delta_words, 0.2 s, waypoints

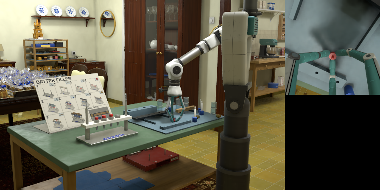R 181 488 1772, 0 100 0, 77 0 63, 14, tips 0 -13 199, 12 7 199, -11 6 199. Base. Camera 507, 0 19 98, 100 0 0

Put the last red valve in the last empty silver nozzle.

R left 1 up 16 near 1 close 14t500504499i494497498m506496498 B500500500
